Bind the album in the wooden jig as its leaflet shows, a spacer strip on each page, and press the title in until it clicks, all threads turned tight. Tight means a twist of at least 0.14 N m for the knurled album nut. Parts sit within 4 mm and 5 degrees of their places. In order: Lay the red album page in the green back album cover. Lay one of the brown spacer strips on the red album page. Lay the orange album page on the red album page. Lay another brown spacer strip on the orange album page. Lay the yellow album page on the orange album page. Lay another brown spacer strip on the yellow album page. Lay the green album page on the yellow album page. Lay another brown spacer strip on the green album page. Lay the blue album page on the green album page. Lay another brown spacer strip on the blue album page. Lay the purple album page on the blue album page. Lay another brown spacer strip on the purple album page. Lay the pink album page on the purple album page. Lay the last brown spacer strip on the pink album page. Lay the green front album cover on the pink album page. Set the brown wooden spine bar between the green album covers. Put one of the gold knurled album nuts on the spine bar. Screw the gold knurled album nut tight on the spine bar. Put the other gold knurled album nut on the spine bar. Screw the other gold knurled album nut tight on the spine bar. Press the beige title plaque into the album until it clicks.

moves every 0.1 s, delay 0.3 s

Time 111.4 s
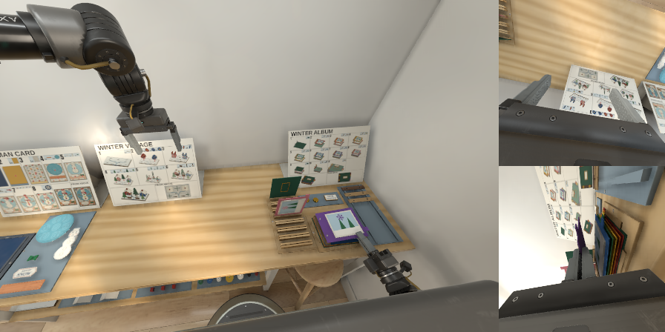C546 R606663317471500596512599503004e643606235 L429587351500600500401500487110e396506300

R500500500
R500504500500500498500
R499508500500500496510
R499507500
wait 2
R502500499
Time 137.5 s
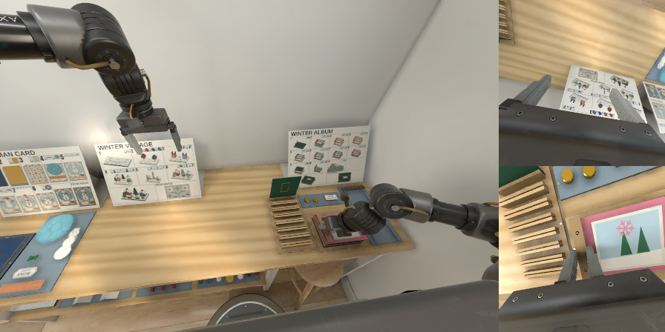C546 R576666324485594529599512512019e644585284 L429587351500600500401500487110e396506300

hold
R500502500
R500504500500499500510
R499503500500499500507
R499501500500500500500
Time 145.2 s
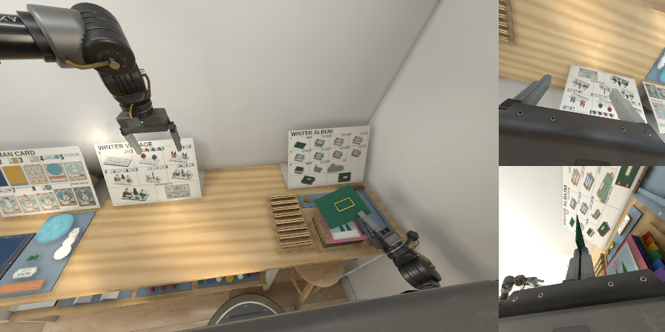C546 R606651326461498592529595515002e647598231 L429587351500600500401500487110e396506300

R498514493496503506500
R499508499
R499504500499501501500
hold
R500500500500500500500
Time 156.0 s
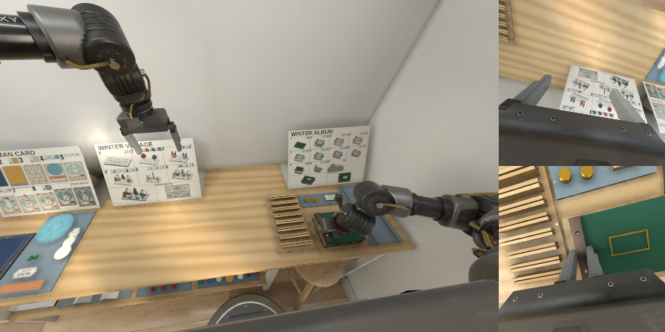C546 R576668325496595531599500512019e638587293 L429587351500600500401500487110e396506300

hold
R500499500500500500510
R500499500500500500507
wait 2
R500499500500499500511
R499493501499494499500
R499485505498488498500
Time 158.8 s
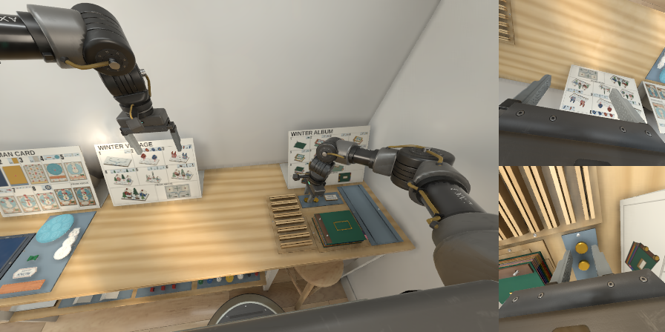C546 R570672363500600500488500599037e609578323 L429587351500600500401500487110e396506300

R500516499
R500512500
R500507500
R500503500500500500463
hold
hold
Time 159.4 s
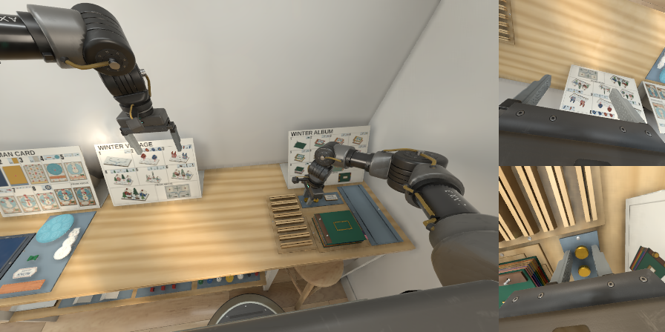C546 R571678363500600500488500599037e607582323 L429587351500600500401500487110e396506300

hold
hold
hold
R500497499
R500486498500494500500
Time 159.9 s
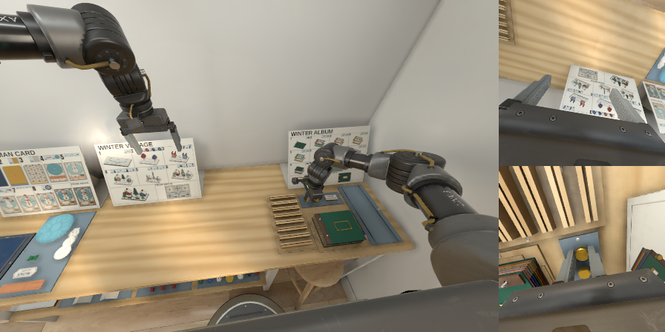C546 R571678363500600500488500599023e607582323 L429587351500600500401500487110e396506300

R500473495500487500500
R502460486500478500500e518468499
R503456475500473500500e522459497
R507466460500470500500e528462490
R508482447499470500500
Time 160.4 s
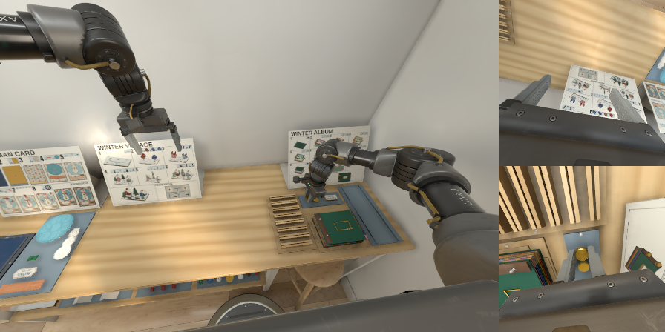C546 R571669361500600501472499596023e611575323 L429587351500600500401500487110e396506300

R509496442499473500500
R508502448499477500500
R506508466499485500500
R503512483
R500510495
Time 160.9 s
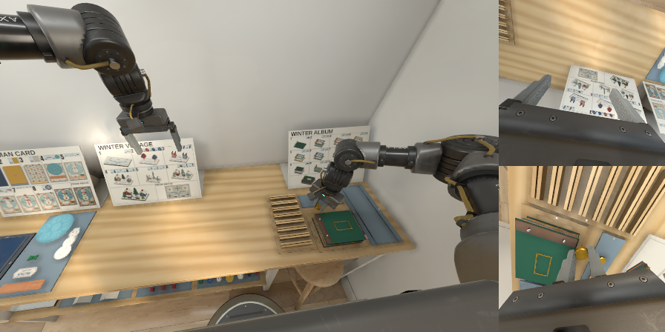C546 R574660338500600501431499572023e625566316 L429587351500600500401500487110e396506300

R500506499
hold
R500501499
hold
hold
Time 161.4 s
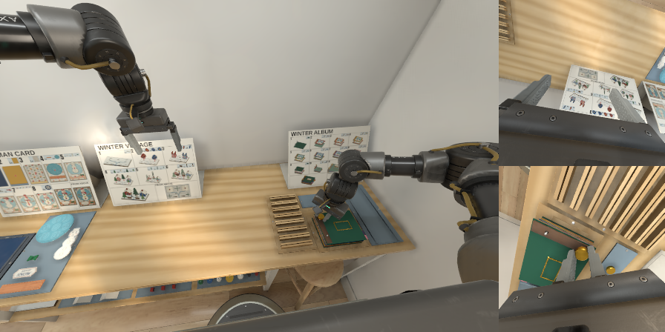C546 R575664333500600500427500568023e626568314 L430587351500600500401500487110e396506300

hold
R500500500
R500502499
R500504499
R500505499
R500505500500506500500
R499503500500517500500
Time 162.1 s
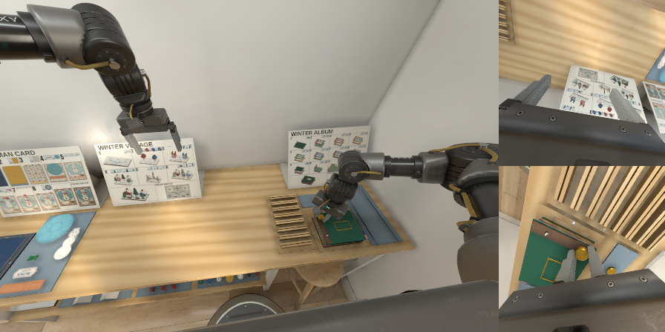C546 R575665333500600500427500568023e626569314 L429587351500600500401500487110e396506300

R499502500500530500500
R500502500500543500500
R500501500500551500500
R500501500500554500500
R500501500500553500500
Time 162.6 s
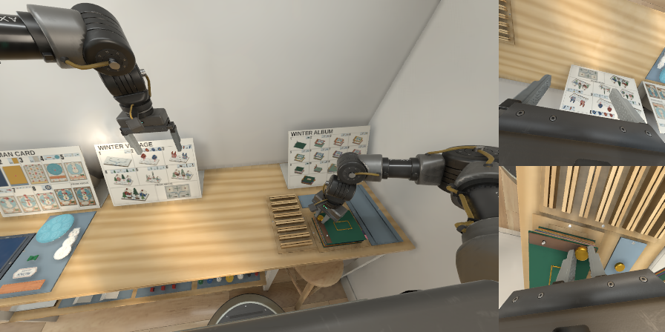C546 R575666333500600500457500590023e625570314 L429587351500600500401500487110e396506300

R500501500500554500500
R500501500500554500500
R500501500500555500500
R500502499500555500500
R500501499500554500500
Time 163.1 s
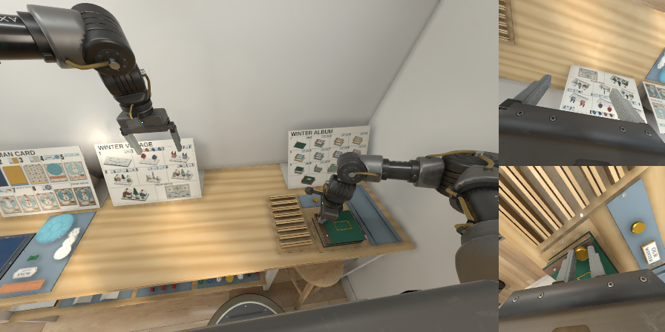C546 R575666333500600500546500589023e626573313 L429587351500600500401500487110e396506300

R500501499500553500500
R500501499500553500500
R500501500500554500500
R500502500500554500500
R500501500500554500500
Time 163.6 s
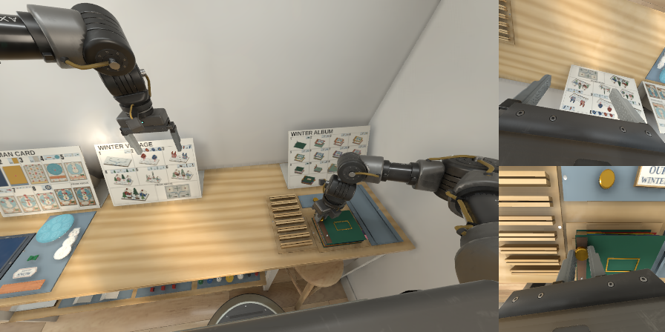C546 R575666333500600500599500517023e627576311 L429587351500600500401500487110e396506300

R500501499500555500500
R499501499500555500500
R499501500500553500500
R499501500500553500500
R499501500500553500500
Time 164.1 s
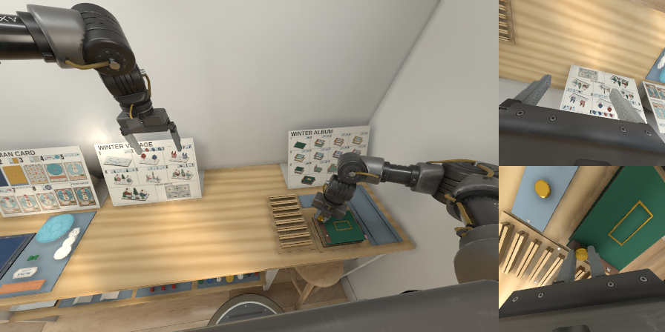C546 R575666333500600500572500431023e627578310 L429587351500600500401500487110e396506300

R500501500500555500500
R500501500500555500500
R500501500500554500500
R500501500500554500500
R500501500500553500500
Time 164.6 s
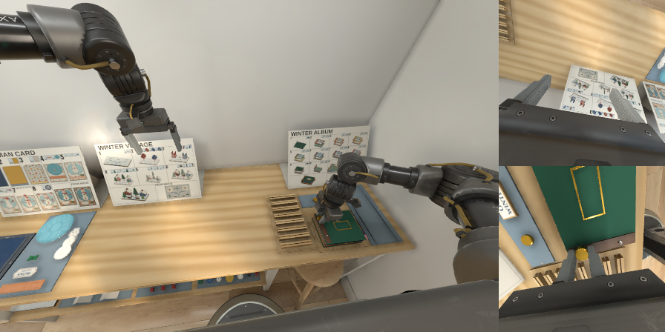C546 R575666333500600500488500401023e627581309 L429587351500600500401500487110e396506300

R500501500500554500500
R500502500500554500500
R500501500500555500500
R500501500500553500500
R500501500500545500500
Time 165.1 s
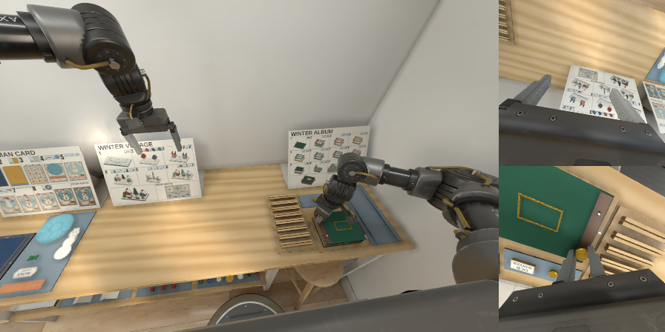C546 R575666333500600500414500450023e627583308 L429587351500600500401500487110e396506300

R500502500500536500500
R500502500500521500500
R500502500500509500500
hold
hold
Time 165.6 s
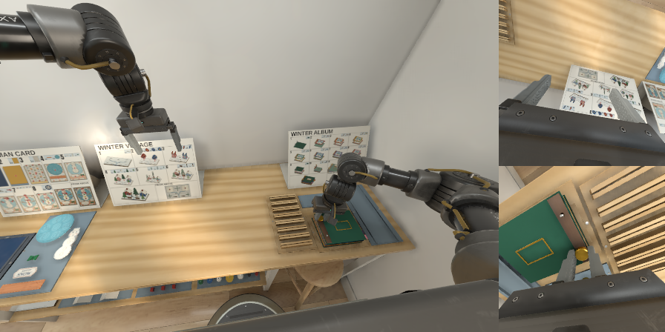C546 R575666333500600500401500516023e627585308 L430587351500600500401500487110e396506300

R500500500
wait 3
R500501500500488500510e500491504
R500502501500473500509e501480508
R500502501500456500500e499470513
R500502500500445500500e498475511
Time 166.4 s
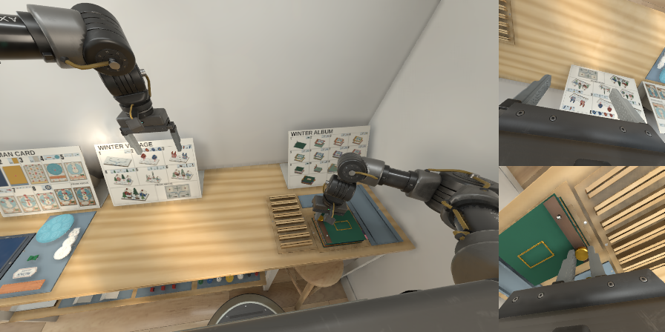C546 R575666333500600500401500517023e627584308 L429587351500600500401500487110e396506300

R500499500500438500500
R500499500500436500500
R500499500500436500500
R500500500500436500500e499493503
R500500500500436500500
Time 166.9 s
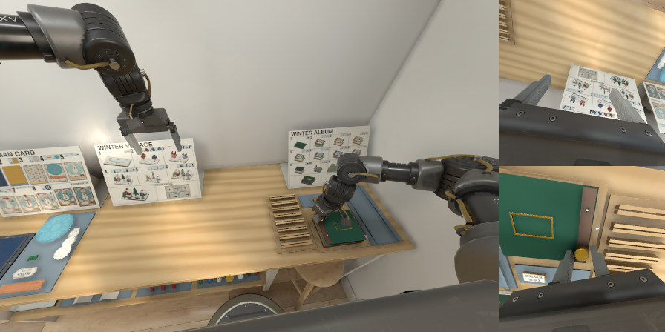C546 R575667333500600500422500437032e626574312 L429587351500600500401500487110e396506300

R500500500500436500500
R500500499500437500500
R500500500500436500500
R500500500500436500500e498492504
R500500500500436500500
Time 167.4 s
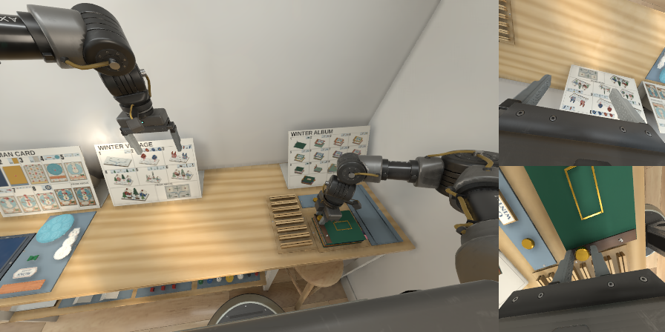C546 R575667333500600500522500402032e626572313 L430587351500600500401500487110e396506300

R500499500500436500500
R500499500500437500500
R500500500500437500500
R500500500500436500500
R500500500500436500500
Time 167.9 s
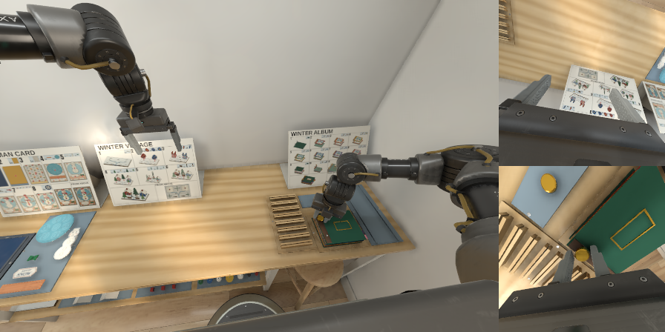C546 R575667333500600500597500475032e625569314 L429587351500600500401500487110e396506300

R500500500500437500500
R500500500500436501500
R500500500500436500500
R501500499500436500500
R500500499500435500500e498493503
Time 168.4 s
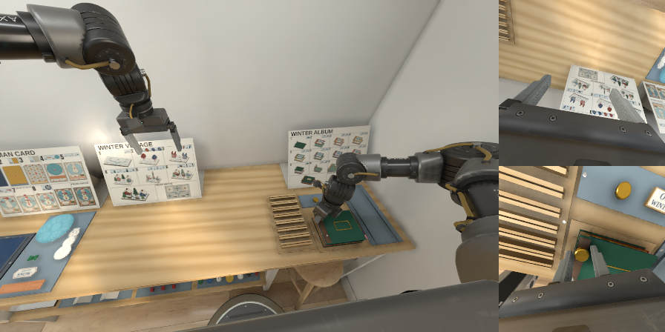C546 R575667334500600500566500575032e625568315 L429587351500600500401500487110e396506300

R500499500500436500500
R499499500500438500500
R499500500500448500500
R500500500500464500488
R501500500500491500500
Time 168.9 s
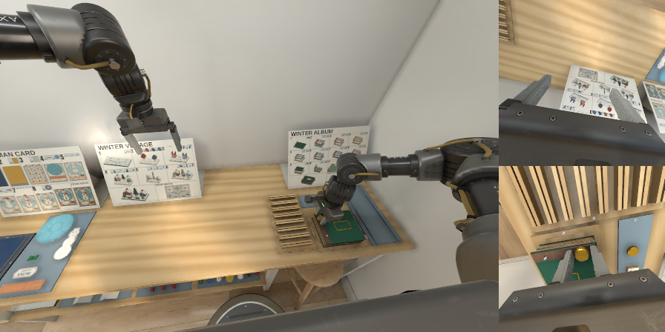C546 R575667333500600500463500593032e624565316 L429587351500600500401500487110e396506300

R500500500500518500500e501499500
R500500500500542500500
R500500500500556500500
R500500500500563500500
R500500500500565500500e501505498
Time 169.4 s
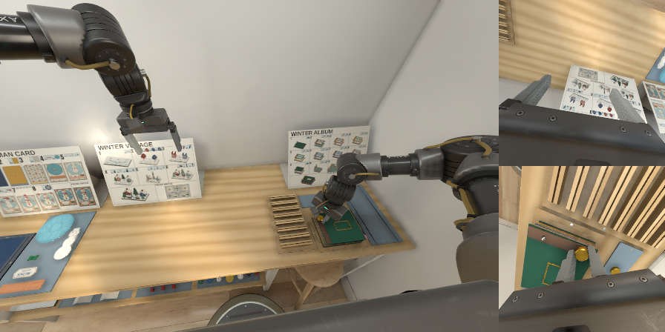C546 R575667333500600500443500582024e624565317 L429587351500600500401500487110e396506300

R500500500500565500500
R500500500500562500500
R500500500500549500500
R500500500500533500500
R500500500500524500500
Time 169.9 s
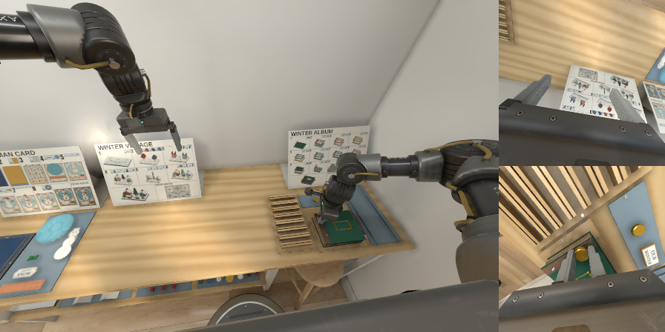C546 R575667333500600500545500589024e625568315 L429587351500600500401500487110e396506300

R500500500500522500500e500500500
R500500500500522500500
R500500500500524500500
R500500500500538500500
R500500500500553500500
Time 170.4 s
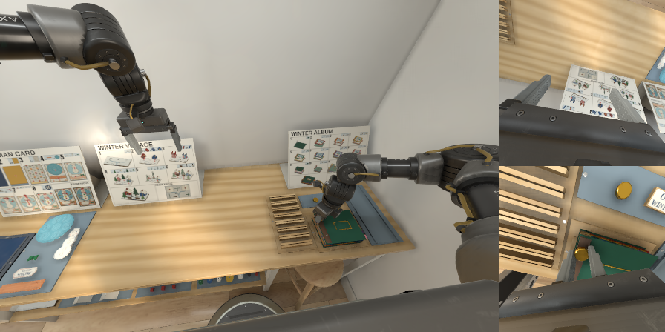C546 R575667333500600500585500553024e625569315 L429587351500600500401500487110e396506300

R500500500501563500500e501504498
R500500500500564500500
R500500500500565500500
R500500500500565500500e501504498
R500500500500565500500
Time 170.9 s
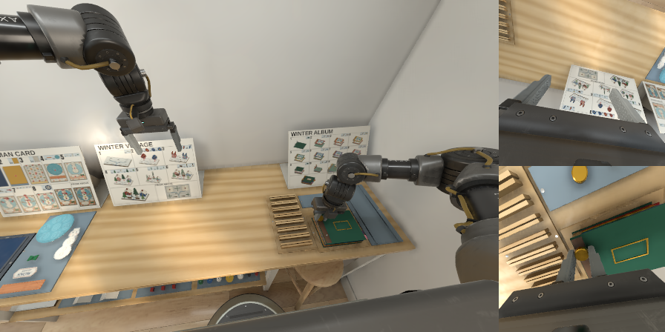C546 R575667333500600500597500475024e626571314 L429587351500600500401500487110e396506300

R500500500500565500500
R500500500500565500500
R500500500500564500500e501502499
R500500500500564500500
R500500500500565500500
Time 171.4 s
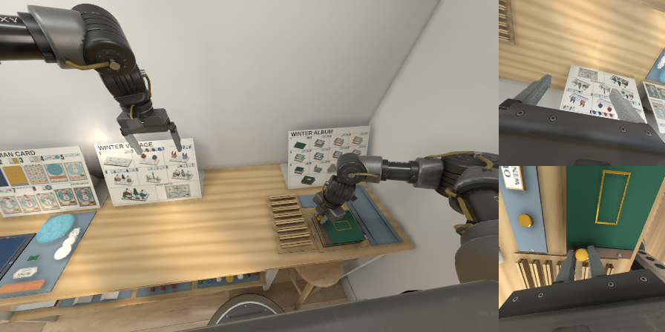C546 R575667333500600500519500402024e626574312 L429587351500600500401500487110e396506300

R500501500500566500500e500498501
R500501500500566500500
R500501499500565500500e500500500
R500501499500563500500
R500501499500553500500
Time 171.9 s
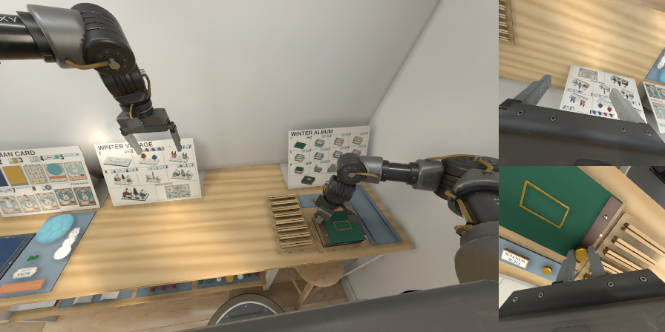C546 R575667334500600500420500440024e626574313 L429587351500600500401500487110e396506300

R500500499500538500500
R500500499500521500500
hold
R500500500500502500500
hold
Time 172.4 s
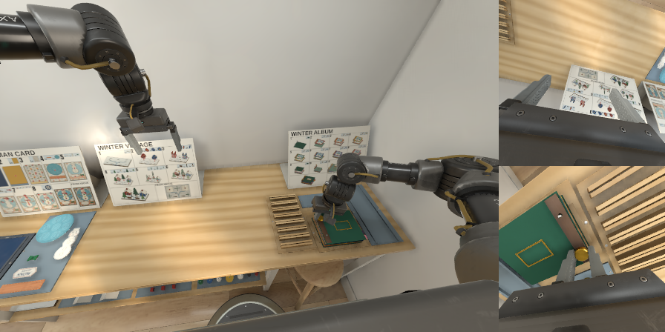C546 R575667333500600500403500523024e626576312 L429587351500600500401500487110e396506300

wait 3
R500501499
hold
hold
R500501499500488500510
R500501499500475500508e499496502
R500501499500459500500
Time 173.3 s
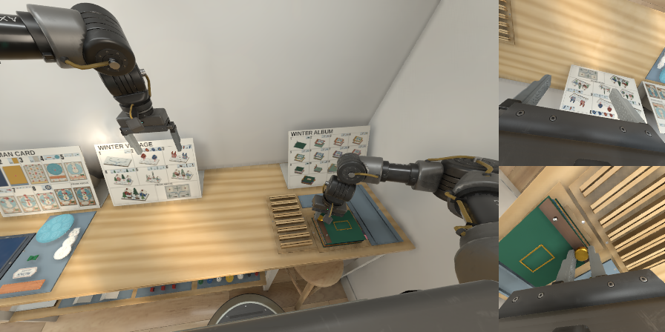C546 R575667333500600500404500527024e626576312 L429587351500600500401500487110e396506300

R500499500500447500500
R500499500500441500500
R500500500500440500500e500494502
R500500500500439500500
R500500500500439500500
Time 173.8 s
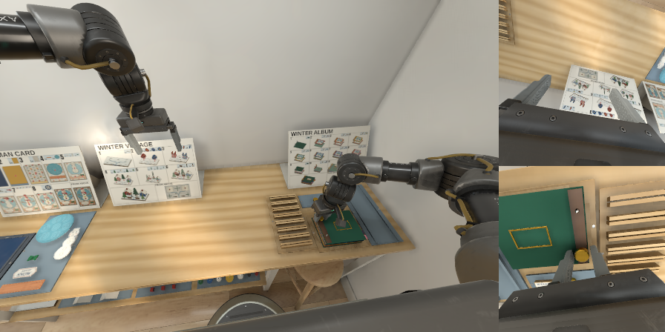C546 R575667333500600500410500457032e626574312 L429587351500600500401500487110e396506300

R500500500500440500500
R500500500500440499500e498493504
R500499500500440499500
R500499500500440500500
R500500499500439500500
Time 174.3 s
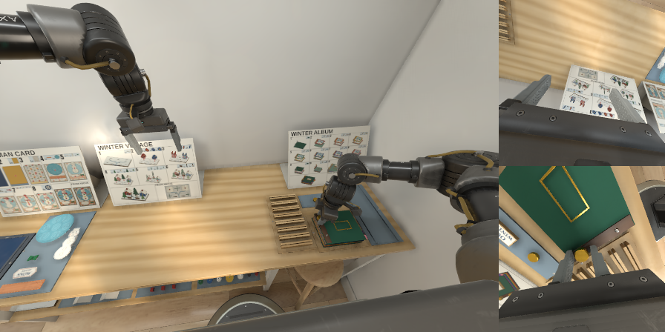C546 R575667333500600500492500400032e626572313 L429587351500600500401500487110e396506300

R500500500500439500500
R500500500500440500500e498494503
R500500500500440500500
R500500500500439500500
R500500500500439500500
